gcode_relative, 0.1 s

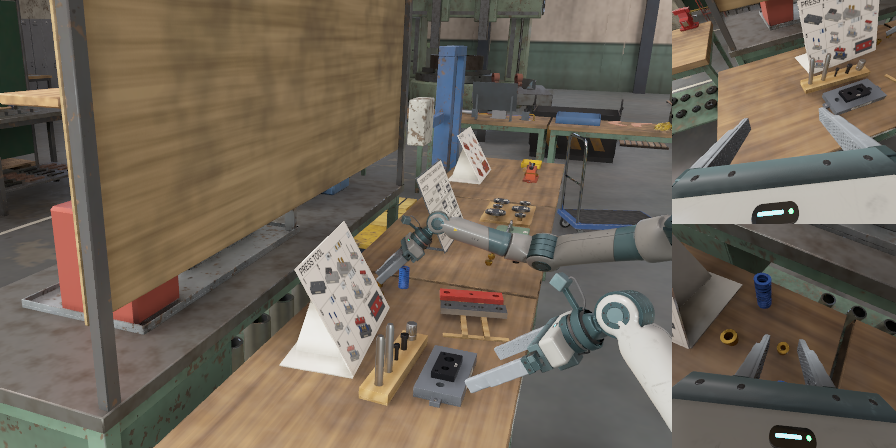R 888 -493 38, 67 12 -73, 18 -98 0, 52. L 583 380 233, 72 -30 -63, -39 -92 0, 128. Base. Camera 665 1400 798, 19 -94 -29, -98 -20 2

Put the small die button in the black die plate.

G4 P0
